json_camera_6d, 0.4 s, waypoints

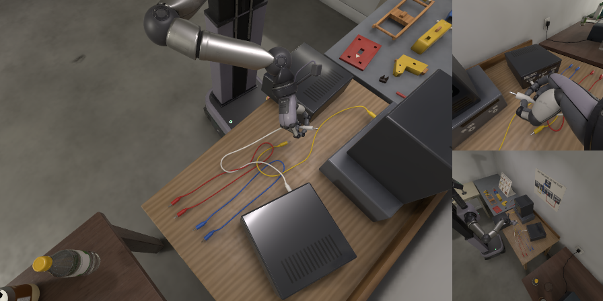R 223 -58 697, 72 45 53, -42 89 -19, 3, tips 15 27 90, 15 48 91, 6 37 55, -9 35 49. Base. Camera 1560, -2 -40 -92
{"arm": {"position": [0.223, -0.058, 0.697], "rotation": [0.554, 0.087, -0.828, -0.419, 0.889, -0.187], "gripper": 0.003, "thumb": [0.015, 0.027, 0.090], "index": [0.015, 0.048, 0.091], "middle": [0.006, 0.037, 0.055], "ring": [-0.009, 0.035, 0.049]}, "base": [0.000, 0.000, 0.000]}

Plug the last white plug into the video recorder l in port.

{"arm": {"position": [0.292, -0.031, 0.789], "rotation": [0.343, 0.459, -0.820, -0.700, 0.706, 0.102], "gripper": 0.000, "thumb": [0.015, 0.030, 0.089], "index": [0.016, 0.045, 0.090], "middle": [0.006, 0.037, 0.055], "ring": [-0.009, 0.035, 0.049]}, "base": [0.000, 0.000, 0.000]}
